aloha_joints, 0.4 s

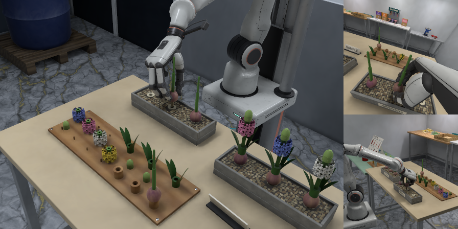R joints 13 -20 134 32 43 -46, 498 40 107, 2 36 -93, 100 -1 2, 30, tips 22 39 176, 34 90 178, 8 91 178, -15 61 79, -31 60 72. Torso joints 339. Base. Camera 1207 818 764, -55 -60 -58, -75 66 3
[0.232, -0.343, 2.343, 0.555, 0.756, -0.794, 0.22, 0.022, 0.039, 0.176, 0.034, 0.090, 0.178, 0.008, 0.091, 0.178, -0.015, 0.061, 0.079, -0.031, 0.060, 0.072, 0.339, 0.000, 0.000, 0.000]

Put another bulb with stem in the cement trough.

[0.231, -0.318, 2.374, 0.619, 0.709, -0.846, 0.11, 0.022, 0.053, 0.172, 0.033, 0.082, 0.175, 0.008, 0.084, 0.175, -0.015, 0.062, 0.079, -0.030, 0.059, 0.072, 0.339, 0.000, 0.000, 0.000]
